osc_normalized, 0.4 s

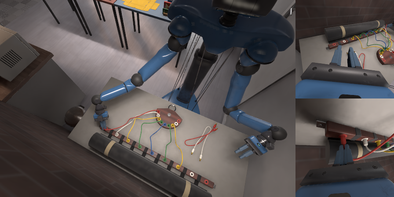R 710 -482 75, 60 42 -69, -58 81 -1, 5. L 511 371 241, 75 -52 -42, -57 -82 -1, 22. Base. Camera 774 -72 1080, -38 -20 -90, -44 90 -1

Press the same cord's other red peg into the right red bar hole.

[-0.002, 0.000, 0.049, 0.000, 0.000, 0.000, 0.99, 0.000, 0.000, 0.000, 0.000, 0.000, 0.000, 0.52, 0.000, 0.000, 0.000]
